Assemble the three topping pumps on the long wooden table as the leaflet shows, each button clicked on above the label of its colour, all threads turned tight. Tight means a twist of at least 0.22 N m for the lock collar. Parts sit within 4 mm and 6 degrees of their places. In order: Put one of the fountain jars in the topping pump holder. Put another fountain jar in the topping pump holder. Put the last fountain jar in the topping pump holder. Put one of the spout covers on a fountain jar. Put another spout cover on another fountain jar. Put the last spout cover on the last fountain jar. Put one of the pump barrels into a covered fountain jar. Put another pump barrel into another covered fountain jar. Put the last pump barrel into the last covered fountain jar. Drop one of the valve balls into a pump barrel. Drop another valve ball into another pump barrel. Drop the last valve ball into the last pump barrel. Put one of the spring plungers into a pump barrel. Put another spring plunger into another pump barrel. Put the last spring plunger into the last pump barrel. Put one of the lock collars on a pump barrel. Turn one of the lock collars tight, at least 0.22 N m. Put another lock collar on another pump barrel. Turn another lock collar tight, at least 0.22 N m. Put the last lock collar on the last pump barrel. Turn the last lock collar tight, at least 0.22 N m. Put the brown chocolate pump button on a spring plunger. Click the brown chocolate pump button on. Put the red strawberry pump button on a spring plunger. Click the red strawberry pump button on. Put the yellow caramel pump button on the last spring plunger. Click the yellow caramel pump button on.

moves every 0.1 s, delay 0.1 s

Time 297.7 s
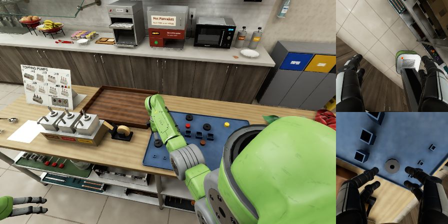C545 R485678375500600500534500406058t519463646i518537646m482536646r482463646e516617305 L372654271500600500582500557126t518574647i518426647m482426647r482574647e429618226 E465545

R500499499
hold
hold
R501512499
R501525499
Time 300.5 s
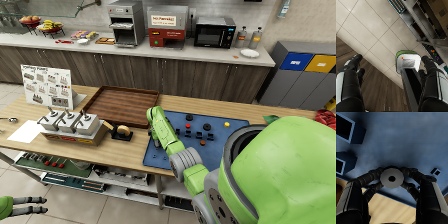C545 R485697375500600500534500406035t519475646i518526646m482525646r482474646e516624305 L372654271500600500582500557126t518574647i518426647m482426647r482574647e430618226 E465545

Ri500469487m500470487
Ri500470488
R501493499
R501483499m500471488
R501469499
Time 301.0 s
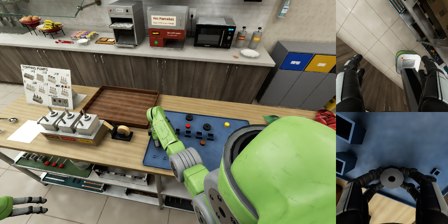C545 R485695375500600500534500406034t520475646i518525645m482524645r482474646e516623304 L372654271500600500582500557126t518574647i518426647m482426647r482574647e430618226 E465545

R500457499
R500448499
R500441500
R501439500
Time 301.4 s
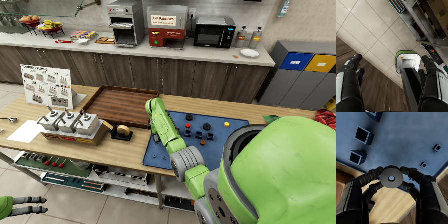C545 R485677375500600501534501406034t520475646i518525645m482524645r482474646e516616304 L372654271500600500582500557126t518574647i518426647m482426647r482574647e430618226 E465545

R500438500
R500440499
R500442499
R501449499
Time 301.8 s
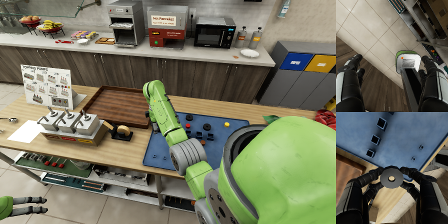C545 R485653375500600501534501406034t520475646i518525645m482524645r482474646e516605305 L372654271500600500582500557126t518574647i518426647m482426647r482574647e430618226 E465545

R501460499e498469505 Le499501501
R501472499
R500481500
R500490499
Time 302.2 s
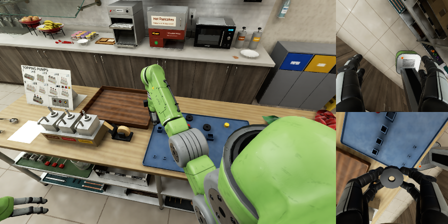C545 R485639375500600500534500406034t520475646i518525645m482524645r482474646e515596307 L372655271500600500582500557126t518574647i518426647m482426647r482574647e430619226 E465545

R501495499
R501498499
hold
hold
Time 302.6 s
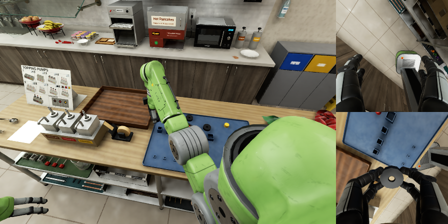C545 R485638375500600500534500406034t520475646i518525645m482524645r482474646e515595307 L372655271500600500582500557126t518574647i518426647m482426647r482574647e430619226 E465545

hold
B501501500
B506505500
B514511500
B522517500
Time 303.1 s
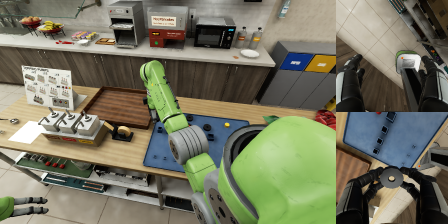C545 R484637376499600500534500406034t520475646i518525645m482524645r482474646e513595308 L371655271499600500582501557126t518574647i518426647m482426647r482574647e427619227 E465545

Ri501470488m501471488r501531487 B529522500
Ri501470488m501471488r501531487 B536527500
Ri501470488m501471488r501531487 B542532499
Ri501470488m501471488r501531487 B547536499
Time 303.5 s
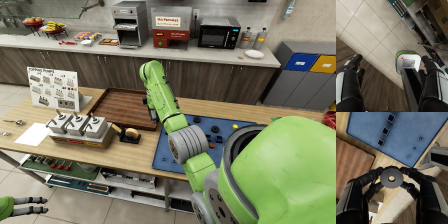C545 R484638375500600500534500406034t520475646i518525645m482524645r482474646e514595307 L371655271500600500582500557126t518574647i518426647m482426647r482574647e428619226 E465545

Ri501470488m501471488r501531487 B550539499
Rt498520492i501470488m501471488r501531487 B554541500
Ri502470488m502471488r502531487 B556543500
Ri502470488m502471488r502531487 B557544500
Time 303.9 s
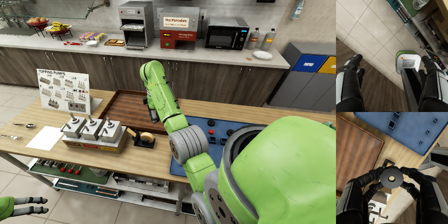C545 R485638375500600500534500406034t519475646i518525645m482525645r482474646e514595307 L372655271500600500582500557126t518574647i518426647m482426647r482574647e429619226 E465545

Ri502470488m502471488r502531487 B557544500
Ri502470488m502471488r502531487 B555542500
Ri502470488m502471488r502531487 B554541499
Ri502470488m502471488r502531487 B551539499
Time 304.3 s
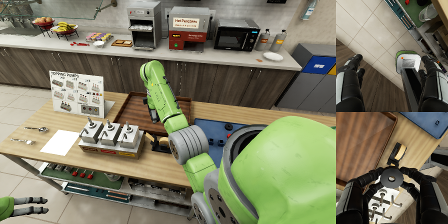C545 R485638375500600500534500406034t519475646i518525645m482525645r482474646e516595306 L373656271500600500582500557126t518574647i518426647m482426647r482574647e431619226 E465545

Ri502470488m502471488r502531487 B547536499
Ri502470488m502471488r502531487 B540531500
Ri502470488m502471488r502531487 B535527500
Ri502470488m502471488r502531487 B528522500
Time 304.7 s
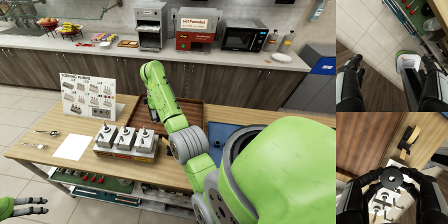C545 R486638375500600500534500406034t519475646i518525645m482525645r482474646e517595306 L373656270500600500582500557126t518574647i518426647m482426647r482574647e431619225 E465545

Ri502470488m502471488r502531487 B521517500
Ri502470488m502471488r502531487 B514510500
Ri502470488m502471488r502531487
Ri502470488m502471488r502531487
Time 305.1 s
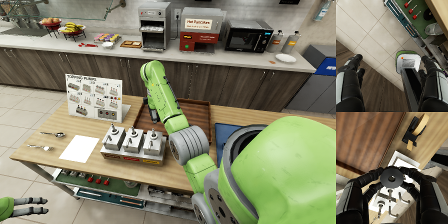C545 R486637375500600500534500406034t519475646i518525645m482525645r482474646e517595306 L373656270500600500582500557126t518574647i518426647m482426647r482574647e432619225 E465545

Ri502470488m502471488r502531487
Ri502470488m502471488r502531487
Ri502470488m502471488r502531487
Ri502470488m502471488r502531487
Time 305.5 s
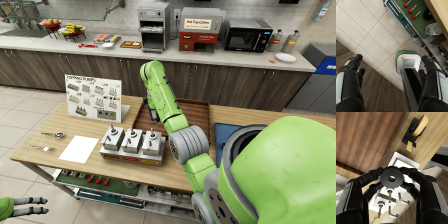C545 R485637375500600500534500406034t519475646i518525645m482525645r482474646e514595307 L372655271500600500582500557126t518574647i518426647m482426647r482574647e429619226 E465545

Ri502470488m502471488r502531487
Ri502470488m502471488r502531487
Ri502470488m502471488r502531487
Ri502470488m502471488r502531487
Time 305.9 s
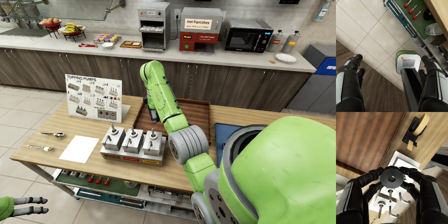C545 R485638375500600500534500406034t519475646i518525645m482525645r482474646e516595307 L372656271500600500582500557126t518574647i518426647m482426647r482574647e430619226 E465545

Ri502470488m502471488r502531487
R496499499500495500500i502470488m502471488r502531487
R485499498500485500500i502470488m502471488r502531487
R473499497500474500500i502470488m502471488r502531487e486499506
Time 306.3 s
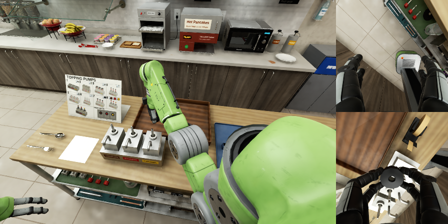C545 R482637375500600500542500409034t519475646i518525645m482525645r482474646e513595307 L372655271500600500582500557126t518574647i518426647m482426647r482574647e429619226 E465545

R464500497500466500500i502470488m502471488r502531487
R458499496501460500500i502470488m502471488r502531487
R456498495501458501500i502471488m502471488r502531487e477494507
R455499495500457501500i502471488m502471488r502531487e474496509 Le499499501
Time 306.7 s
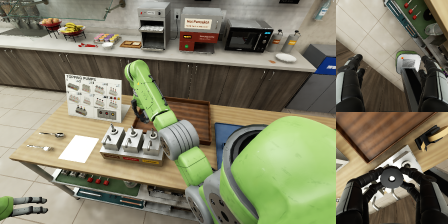C545 R466637374500600500582500443034t519475646i518525645m482525645r482474646e506592310 L372655271500600500582500557126t518574647i518426647m482426647r482574647e430619226 E465545

R453499495500457501500i502470488m502471488r502531487
R450498495501456501500i502470488m502471488r502531487
R448499495501456501500i502470488m502471488r502531487
R448499495501458501500i502471488m502471488r502531487
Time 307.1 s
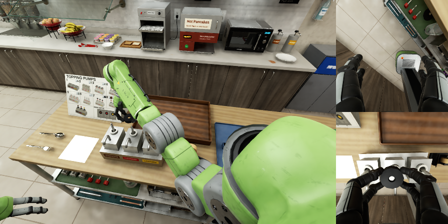C545 R449637373501600500600499494034t519475646i518525645m482525645r482474646e497589313 L372654271500600500582500557126t518574647i518426647m482426647r482574647e430618226 E465545

R450500495500461501500i502471488m502471488r502531487
R458500496500466502500i502471488m502470488r502531487
R470502497501475502500i502470488m502470488r502531487
R483504498501485502500i502470488m502471488r502531487
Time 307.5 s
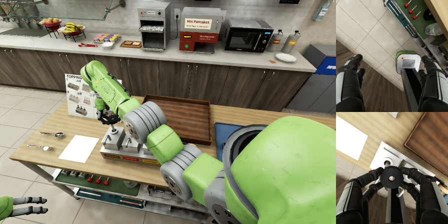C545 R429637371501600499588500547034t519475646i518525645m482525646r482474646e483580316 L372655271500600500582500557126t518574647i518426647m482426647r482574647e430618226 E465545

R494505499i502471488m502470487r502531487
R500503499501498501500i502471488m502470487r502531487
R502502499i502471488m502470487r502531487
Ri502471488m502471488r502531487
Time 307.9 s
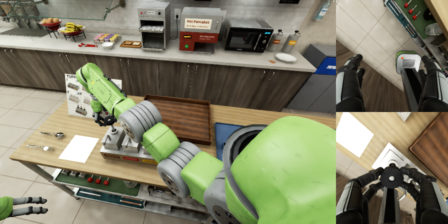C545 R426639371500600500585500553034t519475646i518525645m482525645r482474646e481581316 L372654271500600500582500557126t518574647i518426647m482426647r482574647e430618226 E465545

Ri502471488m502471488r502531487
Ri502471488m502470487r502531487
Ri502470488m502470487r502531487
Ri502471488m502470487r502531487
Ri502471488m502471488r502531487
Ri502471488m502471488r502531487
Ri502471488m502470487r502531487
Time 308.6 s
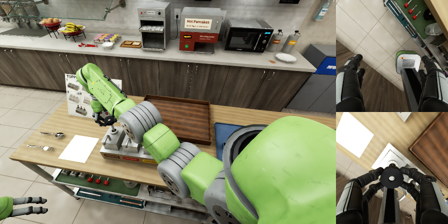C545 R426639371500600500585500553034t519475646i518525645m482525646r482474646e481581316 L372654271500600500582500557126t518574647i518426647m482426647r482574647e430618226 E465545

R502500499i502471488m502470487r502531487
R502505499499500500500i502471488m502470487r502531487
R503510499i502471488m502470488r502531487
R503512499i502471488m502470488r502531487e500514502 Le499499501
R502512499i502471488m502470487r502531487e500516501
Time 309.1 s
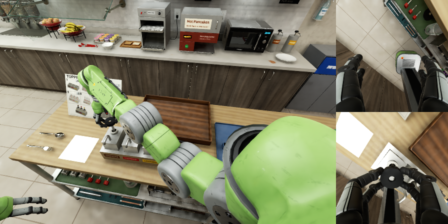C545 R426642371500600499585500553034t519475646i518525645m482525646r482474646e481583317 L372654271500600500582500557126t518574647i518426647m482426647r482574647e430618226 E465545

R502512499i502471488m502470487r502531487
R502512499i502471488m502470487r502531487
R502513499i502471488m502470488r502531487
R502515499i502471488m502470488r502531487
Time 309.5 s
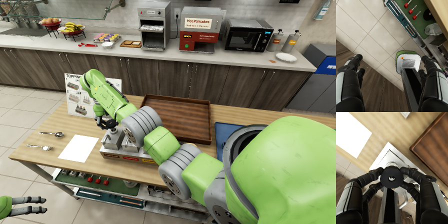C545 R427647371500600499585500553034t519475646i518525645m482525646r482474646e481587317 L372653271500600500582500557126t518574647i518426647m482426647r482574647e430617226 E465545

R501515499i502471488m502470487r502531487
R502517499i502471488m502470487r502531487
R502517499i502471488m502470487r502531487
R502515499i502471488m502470487r502531487
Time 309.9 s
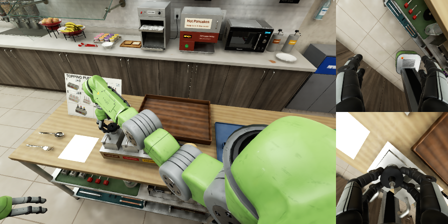C545 R427654371500600499585500553034t519475646i518525645m482525645r482474646e481591317 L372653271500600500582500557126t518574647i518426647m482426647r482574647e430617226 E465545

R501511499i502471488m502470487r502531487
R501507499i502471488m502470487r502531487
Ri502471489m502471488r502531487
R502501499i502471489m502470488r502531487
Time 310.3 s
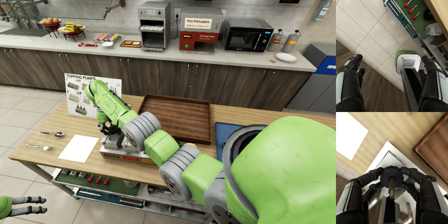C545 R426657371500600499585500553034t519475645i518525645m482525645r482474646e481592317 L372653271500600500582500557126t518574647i518426647m482426647r482574647e430617226 E465545

Ri502471488m502470487r502531487
Ri502471488m502470487r502531487
Ri502471488m502470487r502531487
Ri502471488m502470487r502531487
Ri502471488m502470487r502531487
Ri502471489m502470488r502531487
R502501499500501500500i502471489m502470488r502531487
R502501498500508500500i502471488m502470487r502531487
R502501498500516500500i502471488m502470487r502531487
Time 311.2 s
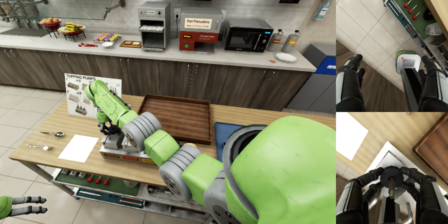C545 R426657371500600500586500551034t519475645i518525645m482525646r482474645e481593317 L372653271500600500582500557126t518574647i518426647m482426647r482574647e430617226 E465545

R502501498500526500500i502471488m502470487r502531487
R502501498500535500500i502471488m502470487r502531487
R502501498500540500500i502471488m502470487r502531487
R502501498500540500500i502471488m502470487r502531487
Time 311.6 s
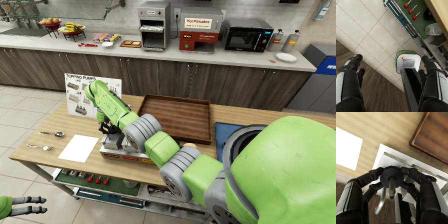C545 R426657371500600500599500514034t519475645i518525645m482525645r482474645e482595316 L372653271500600500582500557126t518574647i518426647m482426647r482574647e430617226 E465545

R502501498500541500500i502471488m502470487r502531487
R502501499499541500500i502471488m502470487r502531487
R502501499499541500500i502471489m502470488r502531487
R502501499500540500500i502471489m502470488r502531487
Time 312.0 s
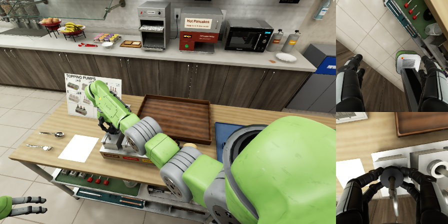C545 R426658371500600500591500458034t519475645i518525645m482525645r482474645e482598317 L372653271500600500582500557126t518574647i518426647m482426647r482574647e430617226 E465545

R502501498500534500500i502471488m502470487r502531487
R502501498500525500500i502471488m502470487r502531487
R502501499500514500500i503471489m502471488r502531487
R502501499500506500500i503471489m502470488r502531487
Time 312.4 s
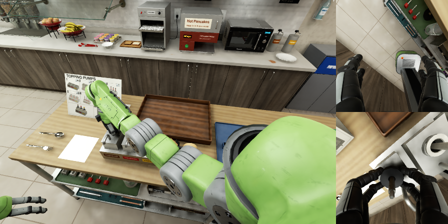C545 R426658371499600500566501425034t519475645i518525645m482525645r482474645e482600316 L372654271500600500582500557126t518574647i518426647m482426647r482574647e430617226 E465545

Ri503471489m503470488r502531487
Ri503471489m503470488r502531487
Ri503471489m503470488r503531487
Ri503471489m503470488r503531487
Rt499516495i502476492m502476491r502525491
Rt500506499i501490498m501490498r501510498
Rt500499500i500501500m500500501r500500501
Rt500499500m500501500r500499500
Rt500499500i500501500m500501500r500499500
Rt500498500i500501500m500502500r500499500
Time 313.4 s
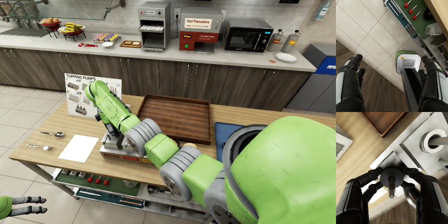C545 R426657371499600500564501423039t519473646i518527646m482527646r482472646e482600317 L372653271500600500582500557126t518574647i518426647m482426647r482574647e430617226 E465545

Rt500497500i500502500m500502500r500498500
Ri500502500m500502500
Ri500502500m500502499r500499499
Rt500500499i500501500m500501500
